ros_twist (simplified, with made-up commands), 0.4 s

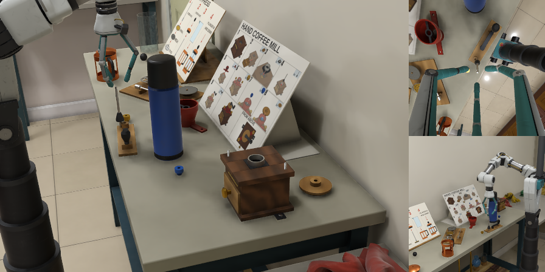R 346 88 167, 0 1 -100, -96 26 0, 47, tips 0 -30 199, 26 15 199, -26 15 199. Base. Camera -61 -1370 733, 38 80 -46, 89 -45 -4

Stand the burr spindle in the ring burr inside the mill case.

twist: {linear: {x: -0.001, y: 0.000, z: -0.121}, angular: {x: -0.03, y: 0.01, z: 0.00}}
gripper: {position: 0.046}
thumb: {thumb_x: 0.000, thumb_y: 0.000, thumb_z: 0.000}
index: {index_x: 0.000, index_y: 0.000, index_z: 0.000}
middle: {middle_x: 0.000, middle_y: 0.000, middle_z: 0.000}
cmd_vel: {linear: {x: 0.000, y: 0.000}, angular: {z: 0.000}}
